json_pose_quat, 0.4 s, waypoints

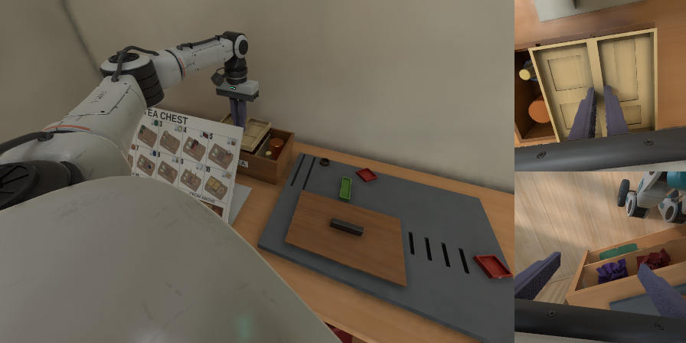R 251 -351 302, 0 0 -100, 0 100 0, 128. L 499 588 132, 0 0 -100, -42 91 0, 13. Base. Head 49 44. Camera 124 62 532, 47 54 -69, 75 -66 0
{"right": {"position": [0.251, -0.351, 0.302], "rotation": [0.000, 0.001, 1.000, 0.000], "gripper": 0.128}, "left": {"position": [0.499, 0.588, 0.132], "rotation": [0.000, -0.215, 0.977, 0.001], "gripper": 0.013}, "base": [0.000, 0.000, 0.000], "head": [0.855, 0.766]}

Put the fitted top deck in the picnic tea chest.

{"left": {"position": [0.499, 0.588, 0.127], "rotation": [0.022, -0.214, 0.977, 0.003], "gripper": 0.000}}
